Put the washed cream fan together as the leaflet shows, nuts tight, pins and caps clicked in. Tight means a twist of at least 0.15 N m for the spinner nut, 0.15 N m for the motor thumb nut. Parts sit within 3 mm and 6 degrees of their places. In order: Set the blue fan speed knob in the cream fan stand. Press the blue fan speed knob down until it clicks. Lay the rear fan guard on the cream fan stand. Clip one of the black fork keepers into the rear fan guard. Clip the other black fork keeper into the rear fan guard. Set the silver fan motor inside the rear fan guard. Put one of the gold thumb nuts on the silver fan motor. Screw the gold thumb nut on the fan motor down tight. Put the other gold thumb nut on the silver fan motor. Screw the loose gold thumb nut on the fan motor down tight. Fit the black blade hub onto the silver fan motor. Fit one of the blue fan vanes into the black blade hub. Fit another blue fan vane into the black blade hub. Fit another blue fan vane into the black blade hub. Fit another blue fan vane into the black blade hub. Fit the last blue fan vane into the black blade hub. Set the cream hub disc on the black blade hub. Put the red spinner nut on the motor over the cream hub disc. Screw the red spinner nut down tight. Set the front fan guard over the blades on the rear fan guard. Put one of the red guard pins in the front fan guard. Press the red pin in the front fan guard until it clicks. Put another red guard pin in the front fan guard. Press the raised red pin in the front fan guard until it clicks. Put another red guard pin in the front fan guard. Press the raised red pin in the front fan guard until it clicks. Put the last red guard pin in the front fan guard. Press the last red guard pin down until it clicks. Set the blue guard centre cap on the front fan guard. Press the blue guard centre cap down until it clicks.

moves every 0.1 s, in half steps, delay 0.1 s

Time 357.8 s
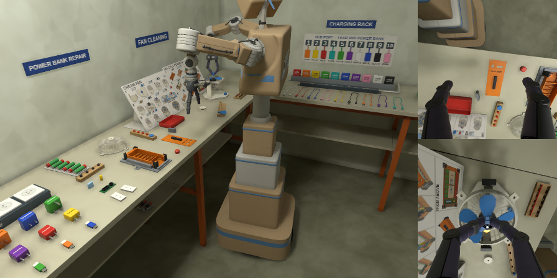C527 R500640804503600503594498467007t500488646i500512646e544554776 L473636610500600500467500406126t500575646i500426647e476545561

R501498496
R501500496
R504508495501498503500
R504514495501496503500
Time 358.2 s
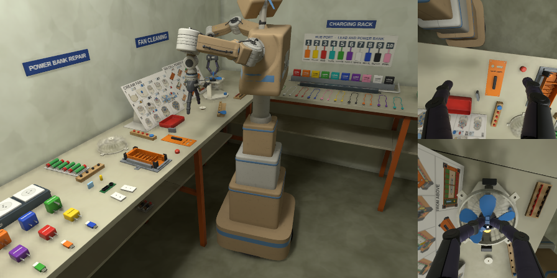C527 R500640804503600503594498467007t500488646i500512646e544554775 L473636610500600500467500406126t500575646i500426647e476545561

R506510496
hold
R503498497
hold
hold
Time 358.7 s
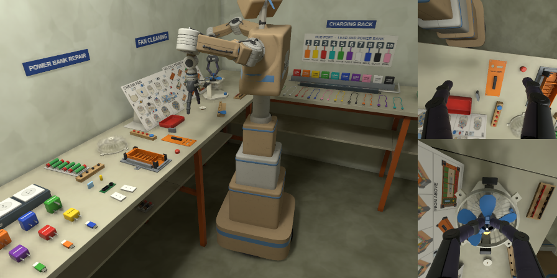C527 R500643804502600504595499468007t500488646i500512646e545555777 L473636610500600500467500406126t500575646i500426647e476545561

hold
R504496495
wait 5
R503498497
R503500497
R503500497
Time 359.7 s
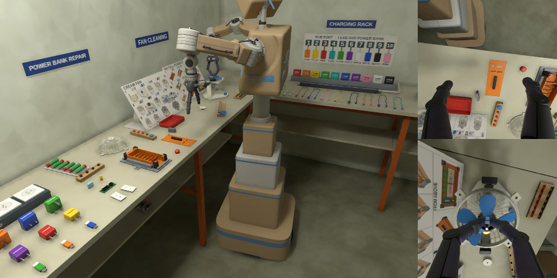C527 R501643803502600504595499468007t500488646i500512646e546555777 L473636610500600500467500406126t500575646i500426647e476545561

R503500497
R503502497
R501504496
R501504496e491518496
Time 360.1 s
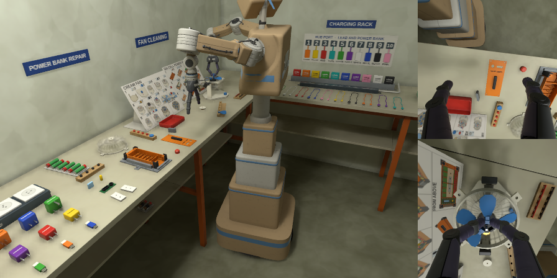C527 R501644803502600504595499468007t500488646i500512646e546555777 L473636610500600500467500406126t500575646i500426647e476545561

R503506497e493516497
hold
R503500497
hold
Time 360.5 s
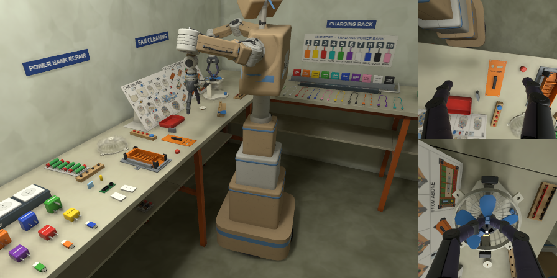C527 R500645803502600504595499468007t500488646i500512646e546557777 L473636610500600500467500406126t500575646i500426647e476545561

hold
hold
hold
hold
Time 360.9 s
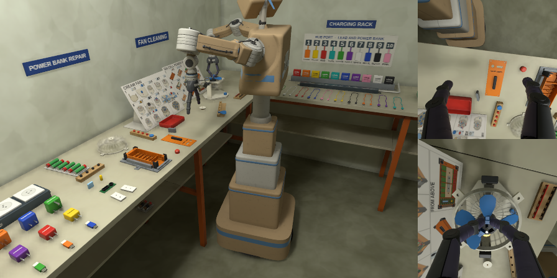C527 R500646803502600504595499468007t500488646i500512646e546557777 L473636610500600500467500406126t500575646i500426647e476545561

Rt500503499i500495499
Rt500501500i500499500
Rt500498500i500502500
Rt500496500i500503500
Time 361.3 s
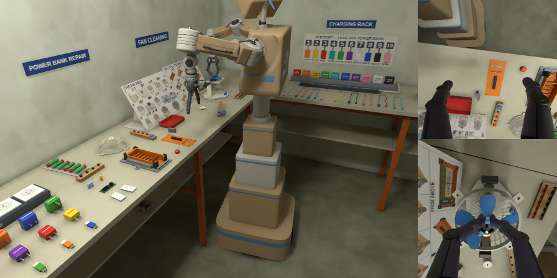C527 R500646803502600504595499468008t500487646i500512647e546557777 L473636610500600500467500406126t500575646i500426647e476545561

hold
Rt500498500
hold
hold
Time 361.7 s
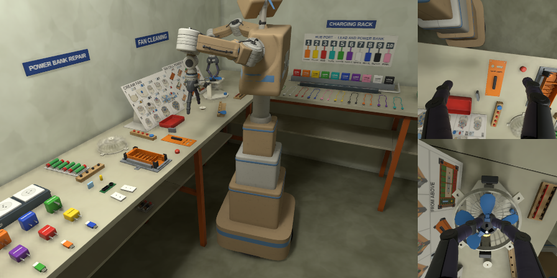C527 R500646803502600504595499468015t500484646i500515647e546557777 L473636610500600500467500406126t500575646i500426647e476545561

hold
hold
hold
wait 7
R503492497
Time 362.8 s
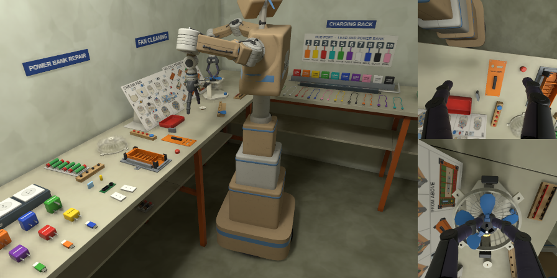C527 R500646803502600504595499468015t500484646i500515647e546557777 L473636610500600500467500406126t500575646i500426647e476545561

R502484494t500499500i500501500
R503464488498504499500
R500450474498510499500
R494458435500524500500
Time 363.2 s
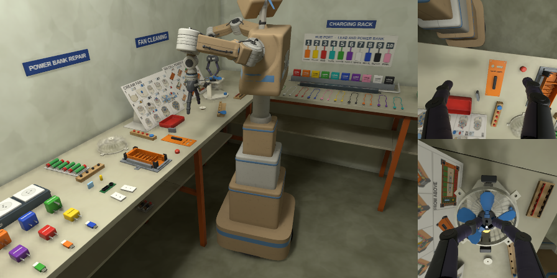C527 R500641802502600503594499466017t500483646i500516647e546555777 L473636610500600500467500406126t500575646i500426647e476545561

R485476397500538500500
R482488378497546501500e489486489
R481494370497550501500e477480478
R483496370498550499500e469480470
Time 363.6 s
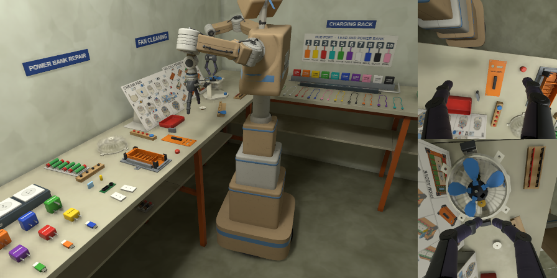C527 R497637782502600503582500442017t500483646i500516647e547551777 L473636610500600500467500406126t500575646i500426647e476545561

R484500368497550501500e463490468
R492508370497548501500e463502470
R503518374497546501500e461506467
R515532377496544500500e463508468
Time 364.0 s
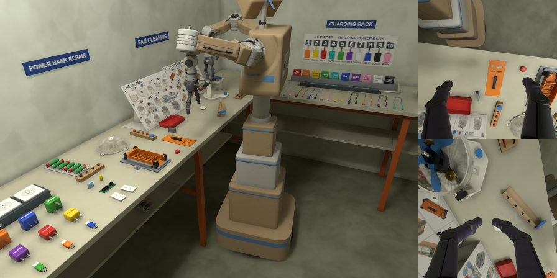C527 R494638755502600502557500418017t500483646i500516647e541548771 L473636610500600500467500406126t500575646i500426647e476545561

R526542381497542501500
R532548383497540501500
R533550386497540501500
R533550386497538501500
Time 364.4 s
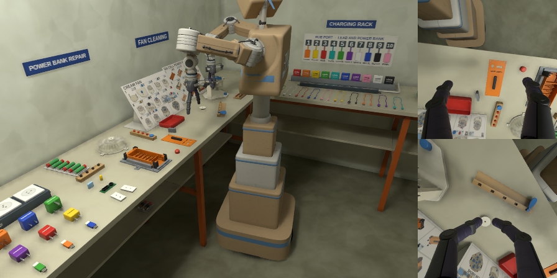C527 R498646733501600501534500406017t500483646i500516647e533552765 L473636610500600500467500406126t500575646i500426647e476545561

R532550388497538501500
R533546391499538502500
R534544395499536502500
R527536412499530502500
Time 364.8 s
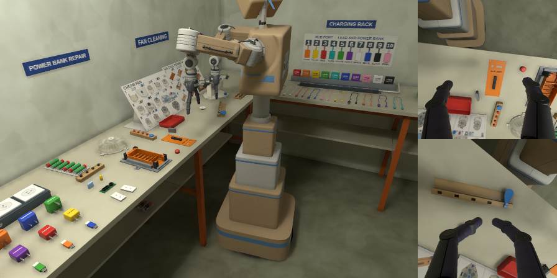C527 R505658707500600500504500400017t500483646i500516647e523562753 L472636610500600500467500406126t500575646i500426647e476545561

R519528437497522501500e478526448
R511514468498512499500e489512470
hold
R504496501
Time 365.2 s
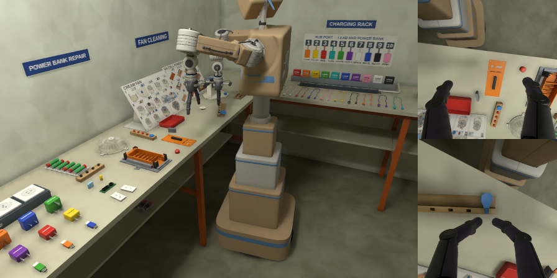C527 R507663696500600500490500400017t500483646i500516647e518568742 L472636609500600500467500406126t500575646i500426647e476546561

R506500502499500502500
hold
hold
hold
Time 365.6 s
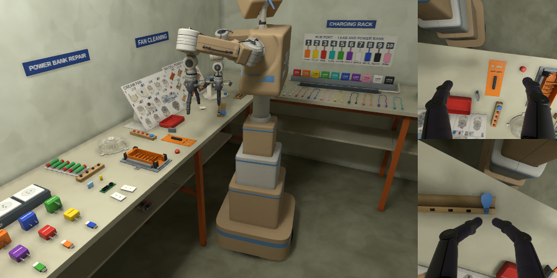C527 R508663696500600500490500400017t500483646i500516647e518568742 L472636610500600500467500406126t500575646i500426647e476545561

hold
R500498504
hold
R502498505
hold
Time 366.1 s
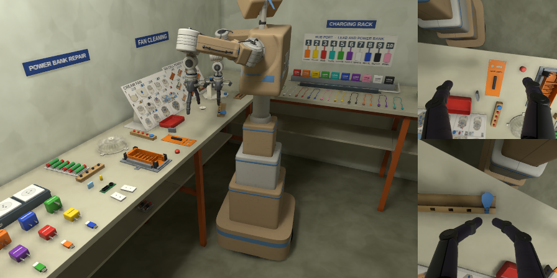C527 R507663696500600499490499400017t500483646i500516647e518568742 L472636610500600500467500406126t500575646i500426647e476545561

hold
hold
R502514501
R500532500
R499544502
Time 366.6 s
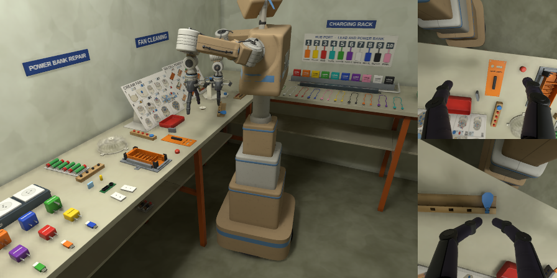C527 R507664696500600499490499400017t500483646i500516647e518569742 L472636610500600500467500406126t500575646i500426647e476545561

R501546503500500500500
R502540501
R504530501
R504516501
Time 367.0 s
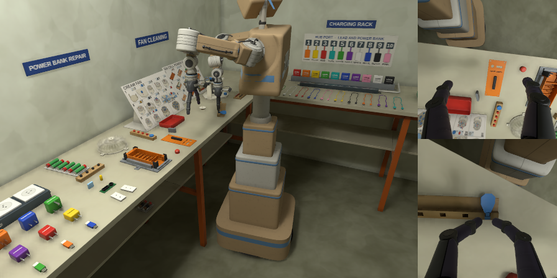C527 R507674696500600500490500400017t500483646i500516647e519576741 L472636610500600500467500406126t500575646i500426647e476545561

hold
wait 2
R502498501
hold
R503500499
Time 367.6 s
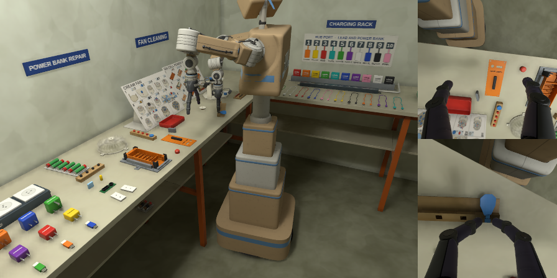C527 R507676697500600500490500400017t500483646i500516647e519578740 L472636610500600500467500406126t500575646i500426647e476545561

R503502499
R504504501
R504502501
R502502501
